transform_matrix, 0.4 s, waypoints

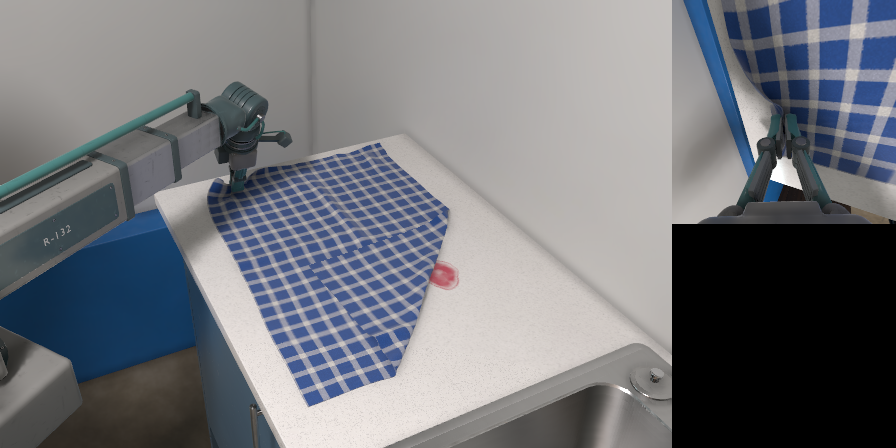R 745 33 939, 21 29 -93, -58 -73 -36, 2. Base. Camera -268 -745 1726, 72 38 -58, 47 -88 1
matrix: 0.786 -0.581 0.209 0.745 -0.618 -0.729 0.295 0.033 -0.019 -0.361 -0.932 0.939; gripper: 0.002
base: 0.000 0.000 0.000

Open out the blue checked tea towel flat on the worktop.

matrix: 0.785 -0.612 0.097 0.755 -0.620 -0.772 0.140 0.049 -0.011 -0.170 -0.985 0.935; gripper: 0.000
